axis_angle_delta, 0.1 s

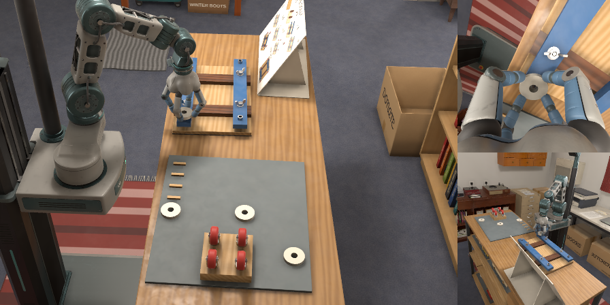R 346 296 82, 0 -1 -100, 97 -25 0, 52, tips 0 -35 157, 35 0 157, 0 36 158, -36 0 157. Base. Camera 514 -1280 1308, -1 75 -67, 100 3 2

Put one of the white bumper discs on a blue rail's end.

position: 0.0 0.0 -0.1; gripper: 3.7; thumb: 0.0 0.4 -0.1; index: -0.4 -0.1 -0.1; middle: -0.1 -0.6 -0.1; ring: 0.6 -0.1 -0.2
base: 0.0 0.0 0.0
